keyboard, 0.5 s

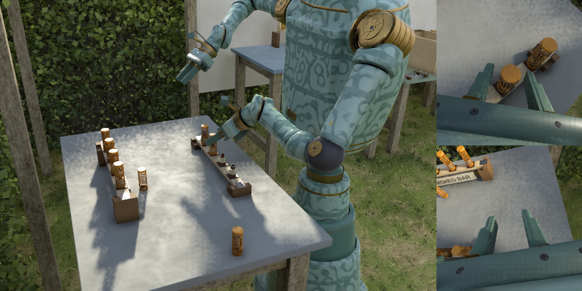R -131 441 1460, -67 65 -36, -46 1 89, 38. L -18 576 1238, -69 63 35, 46 0 89, 46. Base. Camera 661, 0 44 90, 100 0 0

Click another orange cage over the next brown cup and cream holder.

L> a16 r53 s13 q1
